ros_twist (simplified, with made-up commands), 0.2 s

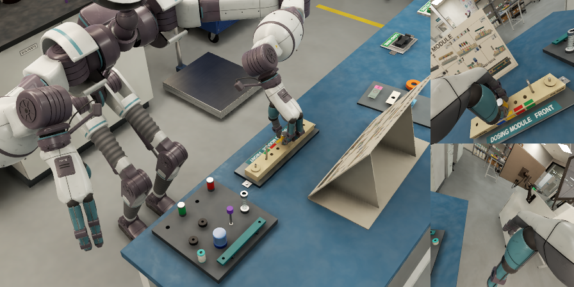R 703 -563 296, 0 1 -100, 86 -50 -1, 119, tips 21 -14 152, 30 130 154, 6 130 155. L 733 104 66, -1 -1 -100, -100 0 1, 9, tips 21 -41 152, 34 -71 154, 8 -71 154. Base. Camera 1399 -837 1116, -53 51 -68, 74 67 -7

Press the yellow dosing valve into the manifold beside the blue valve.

right_twist: {linear: {x: 0.000, y: 0.000, z: 0.000}, angular: {x: 0.00, y: 0.00, z: 0.00}}
right_gripper: {position: 0.119}
right_thumb: {thumb_x: 0.000, thumb_y: 0.000, thumb_z: 0.000}
right_index: {index_x: 0.000, index_y: 0.000, index_z: 0.000}
right_middle: {middle_x: 0.000, middle_y: 0.000, middle_z: 0.000}
left_twist: {linear: {x: 0.001, y: 0.002, z: -0.011}, angular: {x: 0.00, y: 0.00, z: 0.00}}
left_gripper: {position: 0.000}
left_thumb: {thumb_x: -0.012, thumb_y: 0.091, thumb_z: 0.030}
left_index: {index_x: 0.012, index_y: -0.052, index_z: 0.020}
left_middle: {middle_x: 0.001, middle_y: -0.042, middle_z: 0.020}
cmd_vel: {linear: {x: 0.000, y: 0.000}, angular: {z: 0.00}}
